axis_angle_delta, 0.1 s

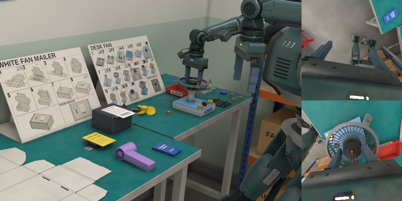R 295 -452 127, 0 -1 -100, 61 -79 1, 58. L 329 256 345, 0 0 -100, 0 -100 0, 110. Base. Camera 768 1394 679, -15 -93 -33, -99 13 8

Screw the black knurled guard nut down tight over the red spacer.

right position: 0.0 -0.1 0.0; rotation: 0.01 0.04 1.00 12.0
base: 0.0 0.0 0.0
